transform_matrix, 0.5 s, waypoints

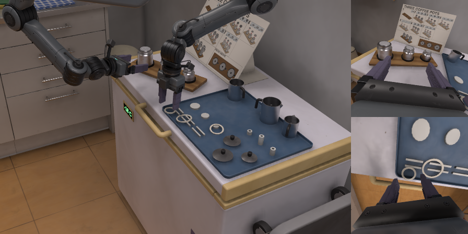R 120 -156 53, -4 4 -100, -44 -90 -2, 57. L 264 21 120, 84 -49 -23, -51 -86 0, 94. Base. Camera -1231 -519 951, 80 20 -57, 26 -97 3
right matrix: 0.897 -0.439 -0.041 0.120 -0.438 -0.898 0.039 -0.156 -0.054 -0.016 -0.998 0.053; gripper: 0.057
left matrix: 0.195 -0.507 0.839 0.264 -0.112 -0.862 -0.495 0.021 0.974 0.003 -0.225 0.120; gripper: 0.094
base: 0.000 0.000 0.000

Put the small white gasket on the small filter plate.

right matrix: 0.830 -0.557 -0.030 0.120 -0.556 -0.830 0.038 -0.154 -0.046 -0.014 -0.999 0.031
left matrix: 0.198 -0.507 0.839 0.264 -0.113 -0.862 -0.494 0.021 0.974 0.003 -0.228 0.120
